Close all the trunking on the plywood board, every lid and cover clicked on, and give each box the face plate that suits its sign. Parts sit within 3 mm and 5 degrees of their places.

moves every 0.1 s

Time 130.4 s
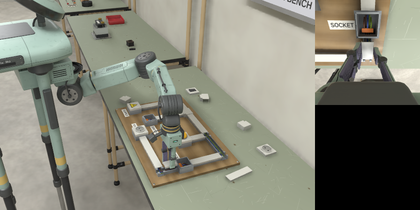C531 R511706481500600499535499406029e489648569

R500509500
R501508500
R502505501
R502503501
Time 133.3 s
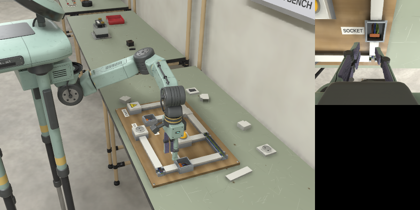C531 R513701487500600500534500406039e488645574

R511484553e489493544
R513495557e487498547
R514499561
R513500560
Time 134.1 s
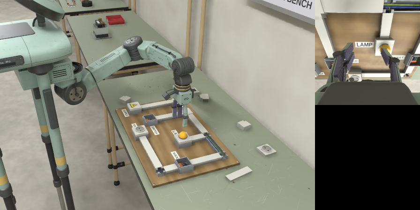C531 R526697542500600500534500406070e473646612

R513500559e479506530
R513500560e479506527
R513500559e480504523
R513501560e481505521
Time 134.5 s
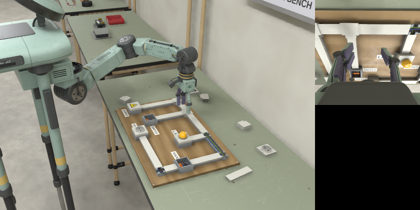C531 R531697565500600500534500406070e464648625

R513501560e482506519
R513500560500501500500e485506515
R514500560e486506513
R513500558e490504509
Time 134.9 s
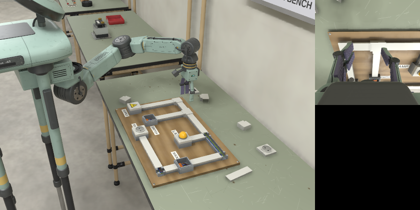C531 R538697595500600499533499406070e458651632

R513500559e492503507
R513500560e496502504
R513500559
R513502559
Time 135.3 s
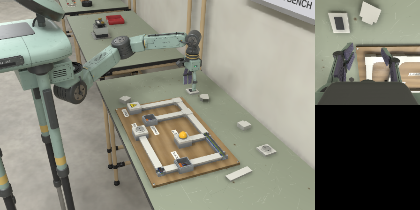C531 R544697621500600499533499406070e456653634

R513506557
R512515552
R511528543e509512496
R508532528
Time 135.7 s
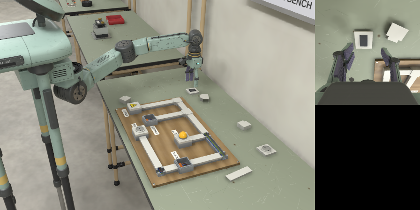C531 R548706642499600499534499406070e460657632

R505526514
R502516503
R501506500
hold
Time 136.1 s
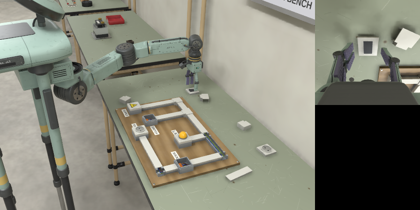C531 R549711645500600500533500406070e460661633

hold
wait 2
R500508499
R501515499
R501516499
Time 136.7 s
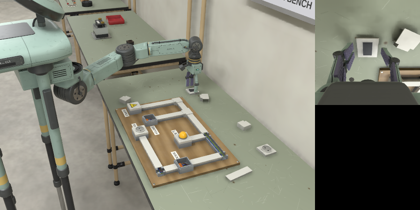C531 R549715644500600500533500406070e460663633

R500510499500500499495
R499506500
R500502501500500500478
hold
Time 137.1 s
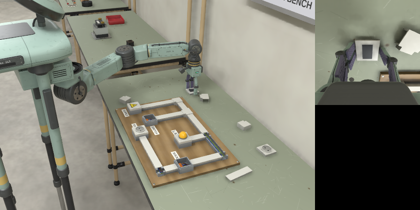C531 R549718644501600500534500406063e459665634

R500500500
hold
hold
hold
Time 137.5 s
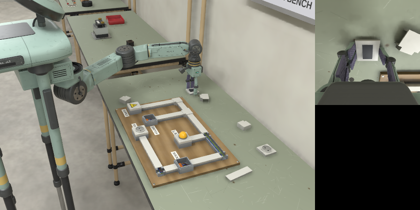C531 R549718644500600500533500406057e459665634

R500499500
R499490498500502500500
R496480494500506500500
R488472484500518500500e489483506
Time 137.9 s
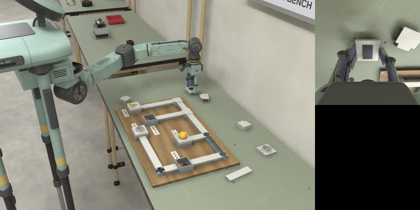C531 R549715644500600500531500405057e459663634

R480472473500531500500e482482511
R476479466500537501500e479489512
R475490465500539501500e480497512
R475497464499540501500e482501511
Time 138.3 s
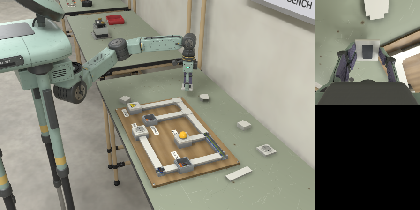C531 R540705632501600501486501401057e450658639

R474499464499540501500e483502510
R475500465499539501500e486503508
R475501465499540501500e488504507
R475501465499539501500e492504505
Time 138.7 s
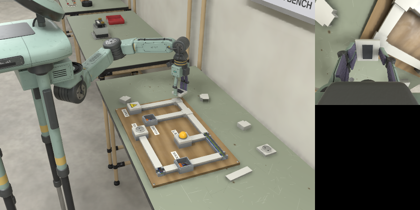C531 R528704615500600500427501432057e443658643

R474500464499540501500e492506505
R475500465500539501500e495504503
R476501465500539501500e498506502
R476500465499539501500e495494501
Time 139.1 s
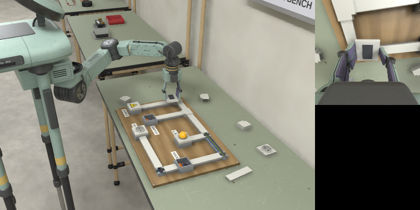C531 R516704599500600501401500485057e440660645

R475500465499539501500e495488500
R475500466499539500500e498495500
R475500465499540500500
R475500465500539501500
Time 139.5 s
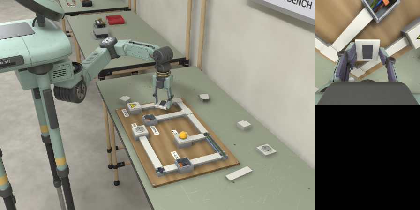C531 R506704586500600500407500537057e439658645

R475500465500538501500e511506496
R476500465499538501500e507492495
R477500467499537500500e507489494
R481500474500529500500e508494495
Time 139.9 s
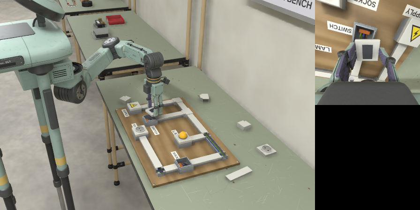C531 R494704569500600501449500586057e443657643

R487501482500520500500
R494504492499509501500
R499506498499502501500
R501505500
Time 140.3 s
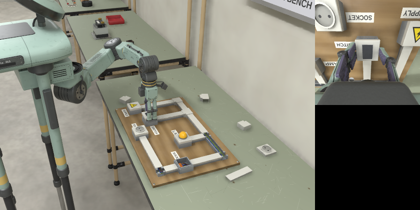C531 R491706565500600500465500594057e446658642

hold
hold
hold
R500501500
R500503500500500499500
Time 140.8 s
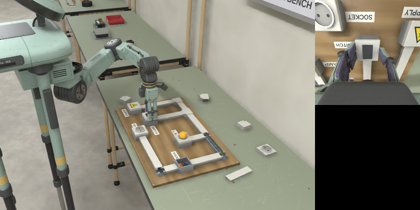C531 R491707565500600500465500594057e446658642

R500505500
R499505500500500500510
R499503500500500500509
R500501500
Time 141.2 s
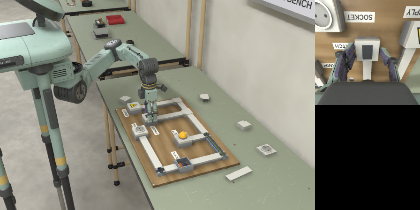C531 R491709565500600500465500594066e445659642

hold
R500499500
R500493500
R501487500500500500495
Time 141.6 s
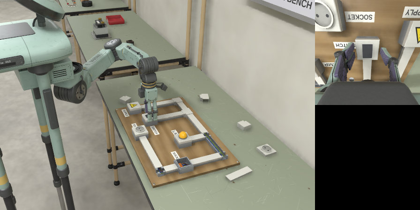C531 R491706565501600500465500594065e445659642

R500490500
R500495500
hold
hold
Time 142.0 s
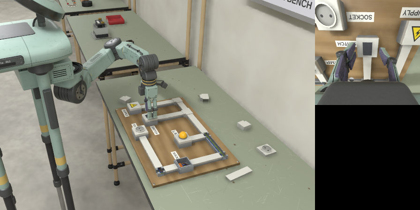C531 R491704565501600500465500594061e446658642

R500500500500500500485
hold
hold
hold
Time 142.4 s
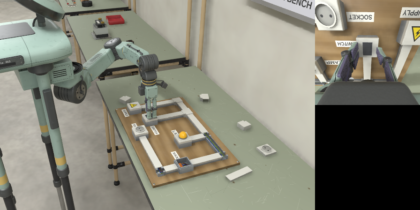C531 R491704565501600500465500594046e446658642

R500501500
R500507500e499499500
R500512500
R500514500
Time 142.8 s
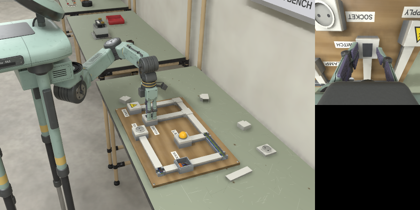C531 R491706565501600500465500594047e445658642

R500515500
R500516500500500501497
hold
hold
hold
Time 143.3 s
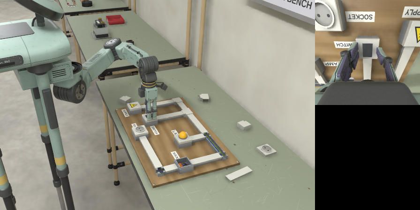C531 R491707565501600500465500594048e446658642

hold
hold
R500516500500500500490
R500516500500500501490
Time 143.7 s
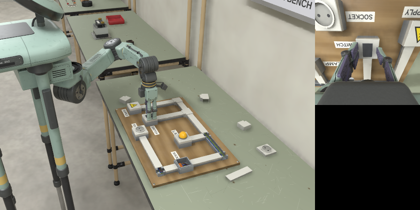C531 R491706565501600500465500594046e445658642

R500516500500500501490
R500516500500500500510
hold
R500517499501501500503
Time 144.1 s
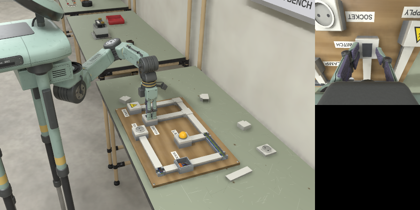C531 R491707565501600500465501594047e445659642

R500510499
R500497499501500501490
R495486508500498500490
R485475522500494499500e471490512
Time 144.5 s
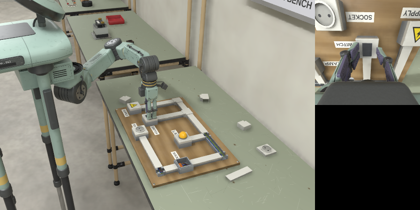C531 R490705566500600500464500593048e444658642

R475476538500489500508e446479518
R468488548500485500500e429483519
R464497554500483500500e422499518
R464500554500483501500e426509512
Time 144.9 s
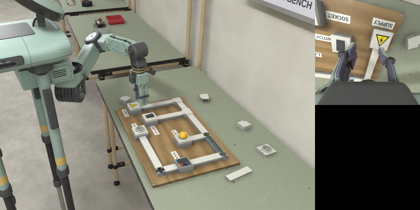C531 R477698585501600500445500584056e416653651

R464501555500483501500e419499502
R464503554500483501500e422499494
R466509551500484501500e433512492
R471519545500486501500e446519491
